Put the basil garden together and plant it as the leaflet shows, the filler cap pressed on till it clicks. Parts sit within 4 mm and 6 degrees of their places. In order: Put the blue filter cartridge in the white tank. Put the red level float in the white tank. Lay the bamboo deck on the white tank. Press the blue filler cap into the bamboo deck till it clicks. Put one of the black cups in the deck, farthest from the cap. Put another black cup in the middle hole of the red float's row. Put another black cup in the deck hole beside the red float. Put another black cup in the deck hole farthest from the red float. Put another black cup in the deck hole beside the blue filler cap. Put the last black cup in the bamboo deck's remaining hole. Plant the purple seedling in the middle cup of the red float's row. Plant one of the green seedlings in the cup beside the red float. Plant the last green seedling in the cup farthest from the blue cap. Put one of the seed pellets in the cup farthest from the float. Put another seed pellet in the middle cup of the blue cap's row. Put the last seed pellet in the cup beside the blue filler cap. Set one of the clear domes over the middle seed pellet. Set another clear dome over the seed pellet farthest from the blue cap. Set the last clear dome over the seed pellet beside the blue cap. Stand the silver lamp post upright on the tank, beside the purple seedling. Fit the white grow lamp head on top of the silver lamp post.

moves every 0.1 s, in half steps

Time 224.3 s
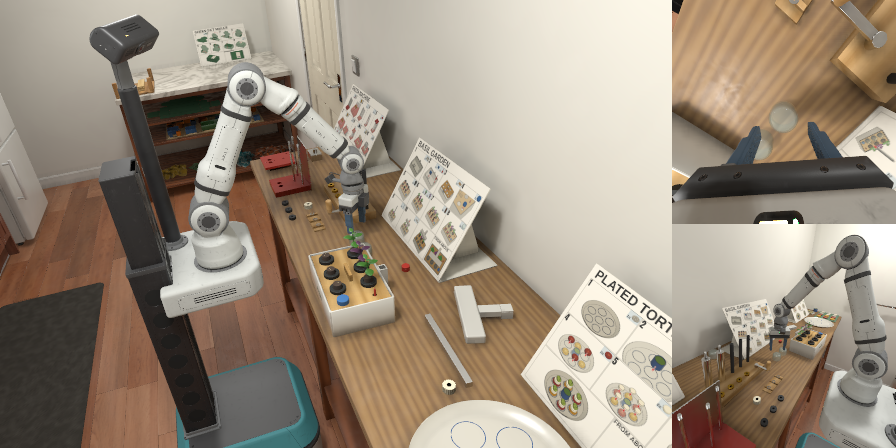C530 R492712609500600500552500585067e428586597

R498544500
R498542500
R500538500500500500490
R500526500
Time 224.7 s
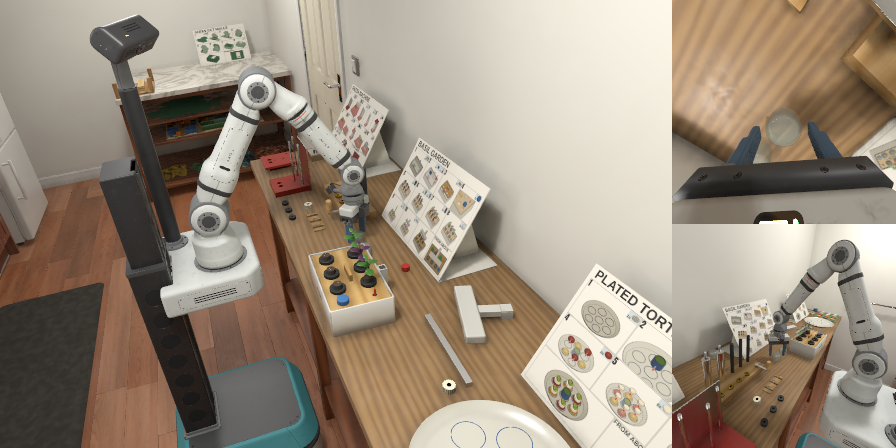C530 R492721609500600500552500585063e435589598

R500516500
hold
hold
R500498500500500500488
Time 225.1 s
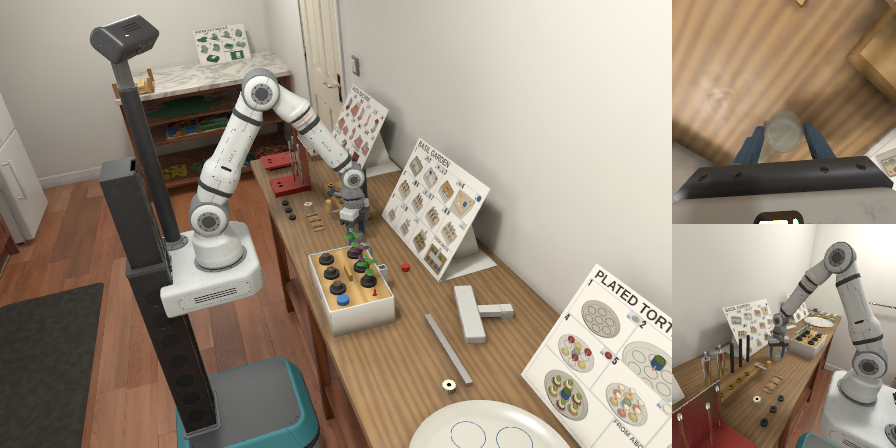C530 R492723609500600500552500585057e436590598

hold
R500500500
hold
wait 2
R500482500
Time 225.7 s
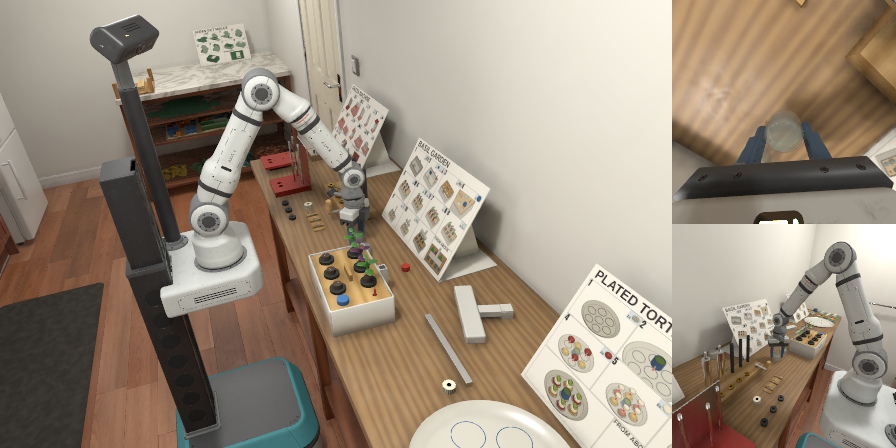C530 R492723609500600500552500585050e436590598

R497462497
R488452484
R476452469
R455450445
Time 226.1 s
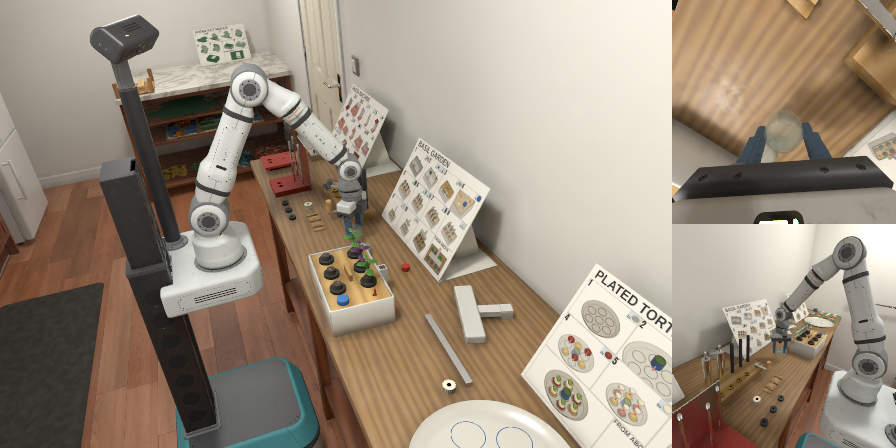C530 R489714606500600500552500585050e428585596

R440446424
R435444413
R439446410498500500505
R448448406
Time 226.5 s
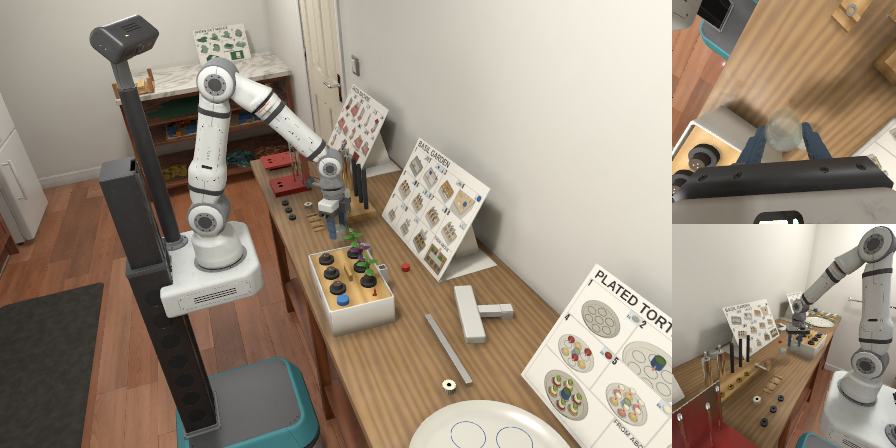C530 R477702588501600501552499585050e409578589

R458446399
R474446395499502502500
R488446394
R502448390
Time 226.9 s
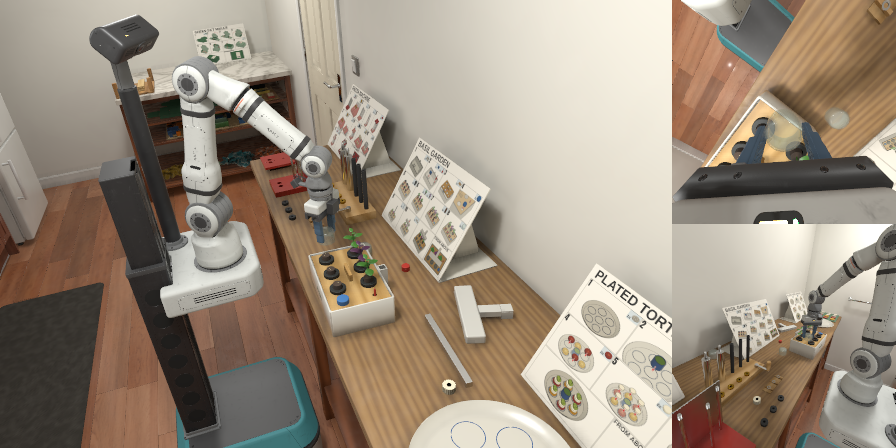C530 R471691566500600501553499585050e398576585

R509458388
R513488394
R514516406
R510532440
